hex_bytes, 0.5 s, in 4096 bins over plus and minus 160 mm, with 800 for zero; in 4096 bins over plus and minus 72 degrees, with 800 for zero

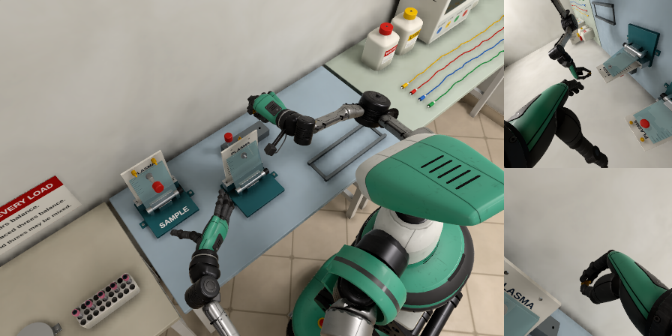R -19 915 773, -32 79 53, -61 -60 52, 3, tips 15 37 124, 24 53 125, 6 57 125, -10 43 56, -22 42 51. L -161 874 409, -60 25 76, -78 -1 -62, 96, tips 15 27 114, 21 -121 115, 4 -122 115, -13 -122 112, -28 -117 92. Base. Camera 1201, -2 85 53, 100 3 0

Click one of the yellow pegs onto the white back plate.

A966B953A5D778E792FFF80380D7F7800800800800800800800800800800800800800800800800800800000800800800800800800800800800800800800800800800800800800
